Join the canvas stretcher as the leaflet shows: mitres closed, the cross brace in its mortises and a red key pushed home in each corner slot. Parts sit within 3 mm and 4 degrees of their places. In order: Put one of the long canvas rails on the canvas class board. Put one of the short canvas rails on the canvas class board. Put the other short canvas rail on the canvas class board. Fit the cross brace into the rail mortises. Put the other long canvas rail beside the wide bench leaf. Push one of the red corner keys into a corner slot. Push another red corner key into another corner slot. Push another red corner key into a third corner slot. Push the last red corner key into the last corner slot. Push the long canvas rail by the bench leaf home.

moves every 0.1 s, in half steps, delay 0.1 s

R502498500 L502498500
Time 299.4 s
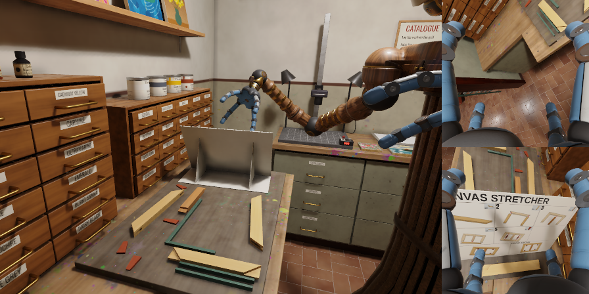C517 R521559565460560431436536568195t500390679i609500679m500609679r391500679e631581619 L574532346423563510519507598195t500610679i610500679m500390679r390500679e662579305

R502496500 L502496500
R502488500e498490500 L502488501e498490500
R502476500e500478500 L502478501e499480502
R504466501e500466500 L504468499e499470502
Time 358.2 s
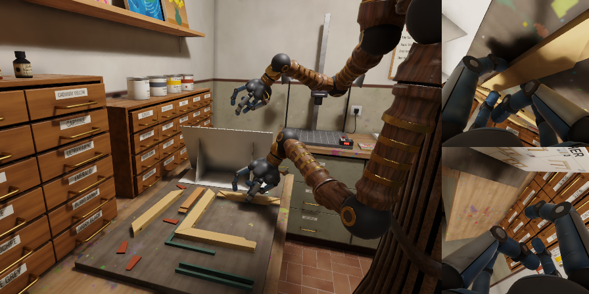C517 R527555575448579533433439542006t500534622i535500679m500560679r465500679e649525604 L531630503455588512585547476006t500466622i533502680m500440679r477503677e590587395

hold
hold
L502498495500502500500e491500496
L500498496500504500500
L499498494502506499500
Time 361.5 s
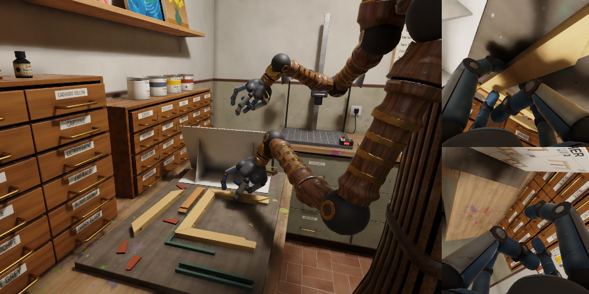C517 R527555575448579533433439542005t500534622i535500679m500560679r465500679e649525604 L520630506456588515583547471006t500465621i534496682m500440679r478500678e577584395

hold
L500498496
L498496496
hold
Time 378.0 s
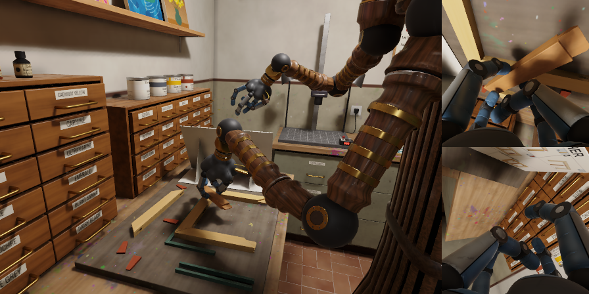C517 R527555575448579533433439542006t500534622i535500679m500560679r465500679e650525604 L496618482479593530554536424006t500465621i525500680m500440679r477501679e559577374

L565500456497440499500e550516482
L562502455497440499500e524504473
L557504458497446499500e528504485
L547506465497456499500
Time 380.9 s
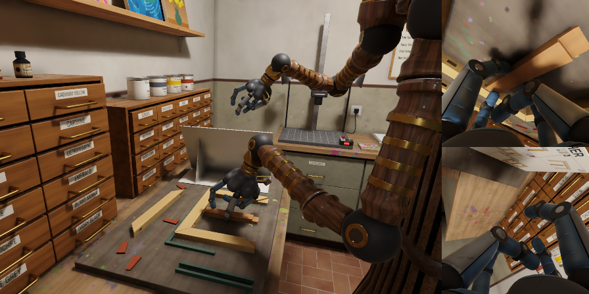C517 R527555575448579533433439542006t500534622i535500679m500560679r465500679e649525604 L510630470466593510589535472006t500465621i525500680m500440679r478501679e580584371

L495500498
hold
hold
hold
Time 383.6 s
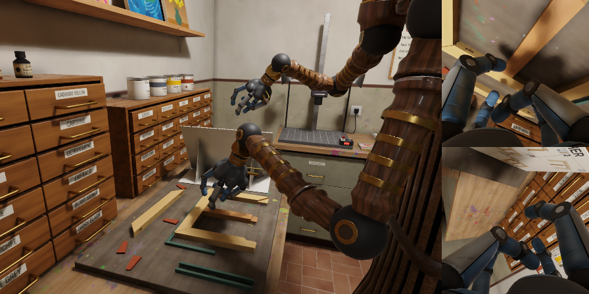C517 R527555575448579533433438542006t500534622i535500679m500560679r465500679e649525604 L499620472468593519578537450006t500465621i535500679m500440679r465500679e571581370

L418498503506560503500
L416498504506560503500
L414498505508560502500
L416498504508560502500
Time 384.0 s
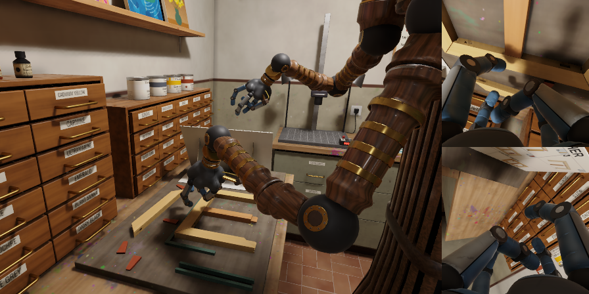C517 R527555575448579533433438542005t500534622i535500679m500560679r465500679e649525604 L481620474479592534548540422006t500465622i535500679m500440679r465500679e551571363

L413498503508558502500
L413498503508558502500
L414498505507558501500
L417496506506556499500
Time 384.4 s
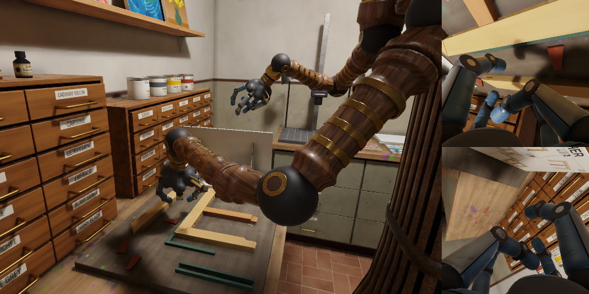C517 R527555575448579533433438542006t500534622i535500679m500560679r465500679e650525604 L463621476495590543509544411006t500465621i535500679m500440679r465500679e531556363

L426496506506550499500
L439498505507542501500
L459506504505528502500
L478512501503516501500
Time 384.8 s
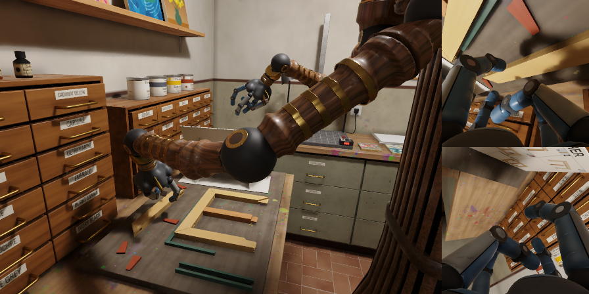C517 R527555575448579533433439542005t500534622i535500679m500560679r465500679e650525604 L447621478514588546476548415006t500466622i535500679m500440679r465500679e515542378

L492514498
L498512496
hold
hold
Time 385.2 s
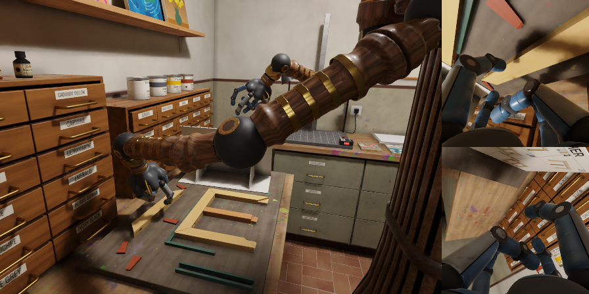C517 R527555575448579533433439542005t500534622i535500679m500560679r465500679e650525604 L444623479518587545470549418006t500465621i535500679m500440679r465500679e513539384

hold
L503500496
hold
hold
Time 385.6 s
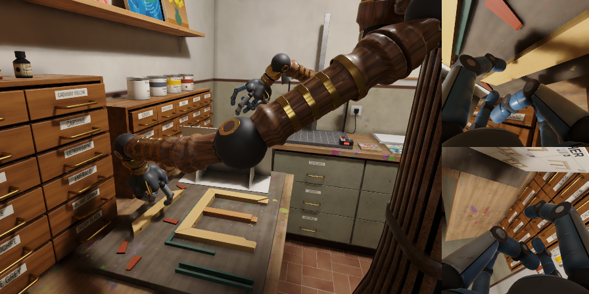C517 R527555575448579533433439542006t500534622i535500679m500560679r465500679e650525604 L444624479517587545470549418006t500466622i535500679m500440679r465500679e513539384

L501502497
L501510497
L502520499
L502526499499500503500e497498520
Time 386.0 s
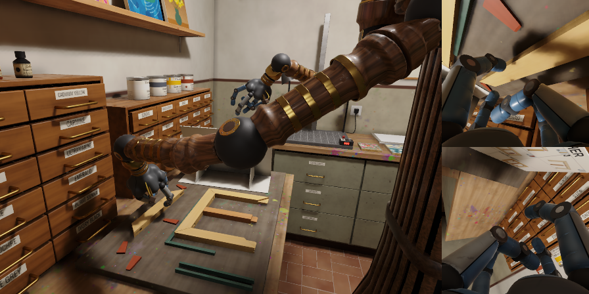C517 R527555575448579533433439542005t500534622i535500679m500560679r465500679e650525604 L444625479517587545470549418006t500465621i535500679m500440679r465500679e513540385

L504522498
L501512497
L503506496
hold
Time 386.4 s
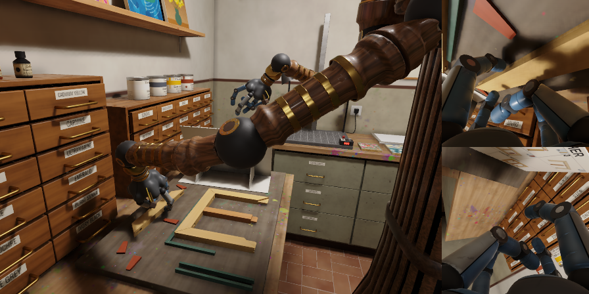C517 R527555575448579533433439542006t500534622i535500679m500560679r465500679e650525604 L444630479516588545469548418006t500465622i535500679m500440679r465500679e513540387

hold
hold
Li493500500r508500500
hold
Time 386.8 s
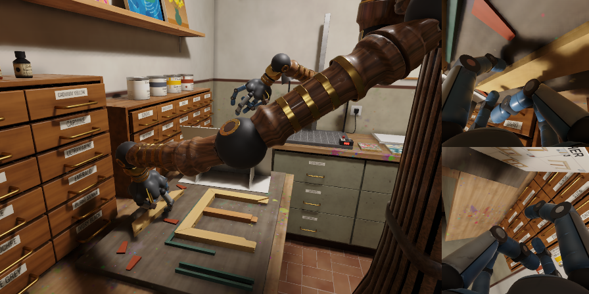C517 R527555575448579533433439542005t500534622i535500679m500560679r465500679e650525604 L444631479516588545469548418006t500465622i535500679m500440679r465500679e513540387

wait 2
Li497500499r502499500
Li495500498r503499499
Li494500498r504499499
Li493500497r505499498
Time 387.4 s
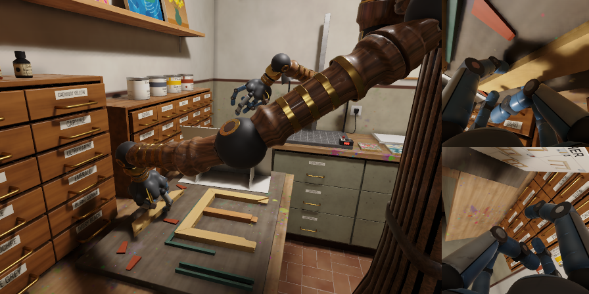C517 R527555575448579533433439542005t500534622i535500679m500560679r465500679e650525604 L444631479516588545469548418006t500465621i529500679m500440679r472500679e513540387

Li492500497r506499498
Lr507499497
hold
hold
L501490497
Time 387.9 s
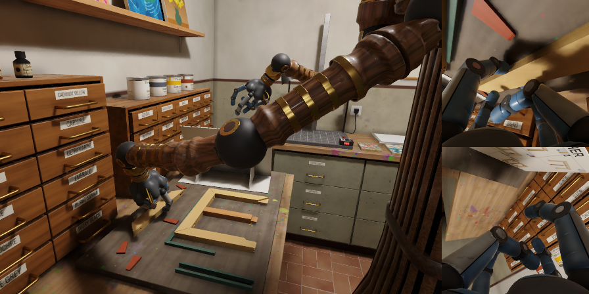C517 R527555575448579533433439542006t500534622i535500679m500560679r465500679e650525604 L444631479516588545469548418006t500465621i527500679m500440679r472500679e513540387

L501482497
L503468496
L505458497
L507450496
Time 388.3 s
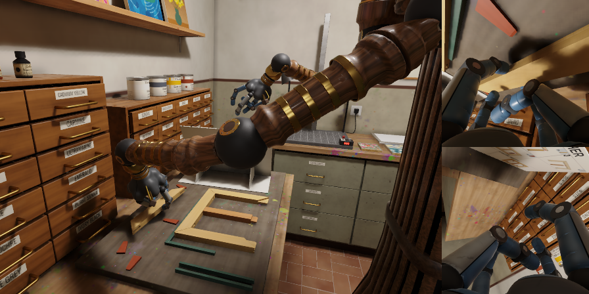C517 R527555575448579533433439542005t500534622i535500679m500560679r465500679e650525604 L443627479516588545469548418006t500466622i527500679m500440679r472499679e513540385

L513450495
L534460491e504502466
L559476487e516516450
L585488481e535534438
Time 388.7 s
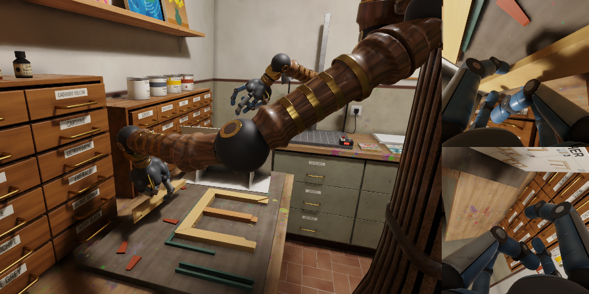C517 R527555575448579533433439542005t500534622i535500679m500560679r465500679e650525604 L447617478516588545469547417006t500465621i527500679m500440679r472499679e514540377

L606494477e551546434
L616498474501500497500e561550436
L618500475501498497500e564548441
L621502476e566546446
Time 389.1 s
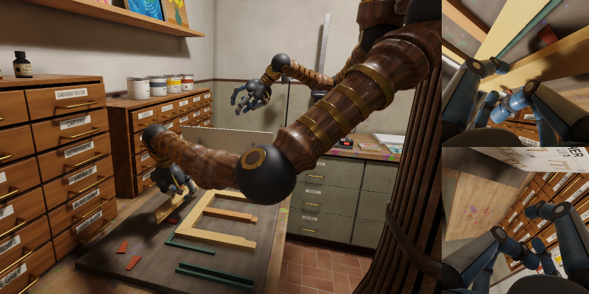C517 R527555575448579533433438542006t500534622i535500679m500560679r465500679e650525604 L468616474515588545470548417006t500466622i527500679m500440679r472499679e525549362

L621500476501500497500e569544451
L618500475e572540457
L618502475e572536461
L620502474499500498500e572532461
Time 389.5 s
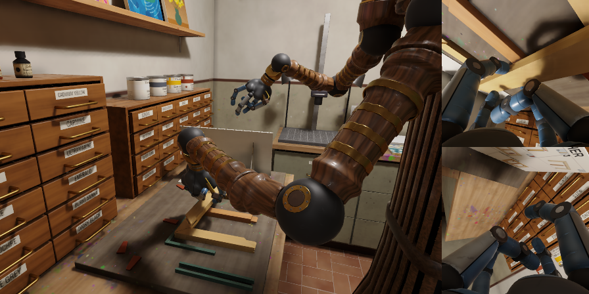C517 R527555575448579533433439542005t500534622i535500679m500560679r465500679e650525604 L494616469514588546471548417006t500465621i527500679m500440679r472499679e542560350

L620500474e570526460
L620500474498500496500e567518460
L618502475e561510458
L617502476499500498500
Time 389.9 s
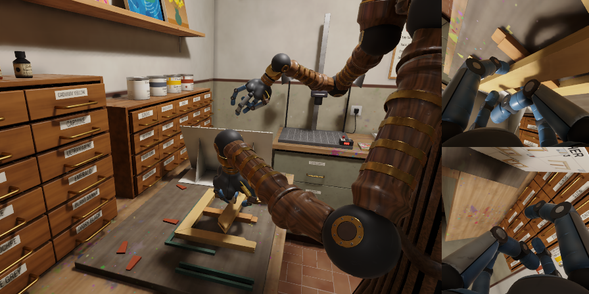C517 R527555575448579533433439542006t500534622i535500679m500560679r465500679e650525604 L520616464513588546472548417006t500465621i527500679m500440679r472499679e559566340

L608502476499500498500
L586504479
L562510485
L536522492
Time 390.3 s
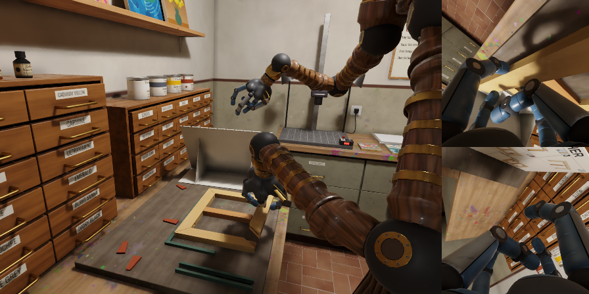C517 R527555575448579533433438542005t500534622i535500679m500560679r465500679e650525604 L542616460513588546473548417006t500465622i527500679m500440679r472499679e570565330

L515530494e511504499
L504538495
L503540496
L501538497
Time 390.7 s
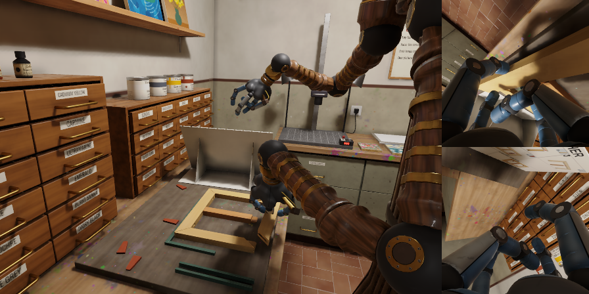C517 R527555575448579533433439542006t500534622i535500679m500560679r465500679e649525604 L547623459514588546473548417006t500465621i527500679m500440679r472499679e572565329

L503532496
L503522496
L501512497
hold
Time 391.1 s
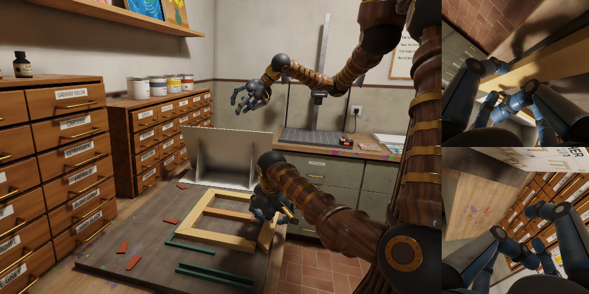C517 R527555575448579533433439542005t500534622i535500679m500560679r465500679e649525604 L547630459514588546473548417006t500466622i527500679m500440679r472499679e572565329

hold
hold
hold
L501498497500498500500
hold
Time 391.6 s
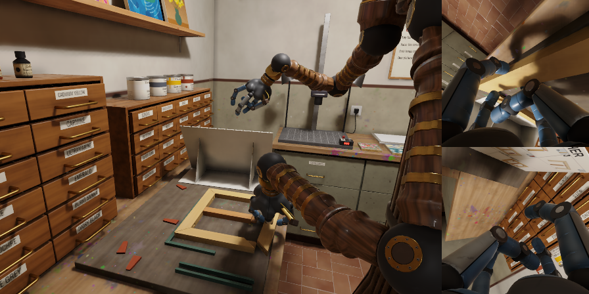C517 R527555575448579533433439542005t500534622i535500679m500560679r465500679e649525604 L547630459514588546473548417006t500465621i527500679m500440679r472499679e572565329

L502498499502496499500
Le513506502
L504498498500496500500
L504498498500494500500
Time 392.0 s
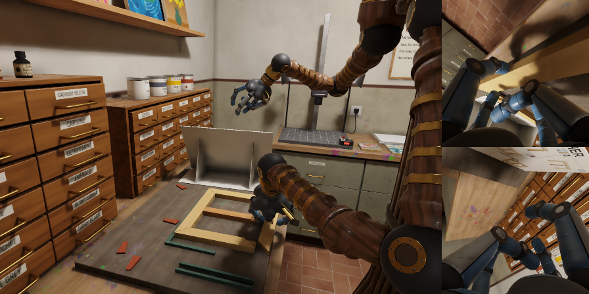C517 R527555575448579533433439542006t500534622i535500679m500560679r465500679e649525604 L547630459513587547475549416006t500465622i527500679m500440679r472499679e574566329

hold
hold
hold
hold
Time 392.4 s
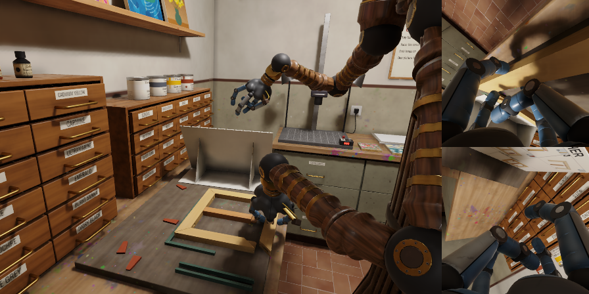C517 R527555575448579533433439542005t500534622i535500679m500560679r465500679e649525604 L547630459512587547477548416006t500465622i527500679m500440679r472499679e575566329

hold
hold
Li508500499r493500500
Li509500500r492500499
Li508500499
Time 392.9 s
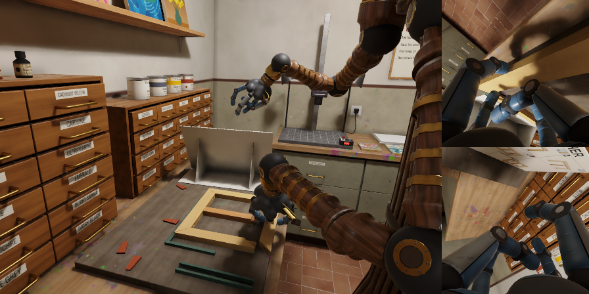C517 R527555575448579533433439542005t500534622i535500679m500560679r465500679e649525604 L547630459512587547477548416006t500465621i528500679m500440679r471499679e575566329

L501500497i511500501
Li511500501r499501500
Li512500501
Li513500501r501501500
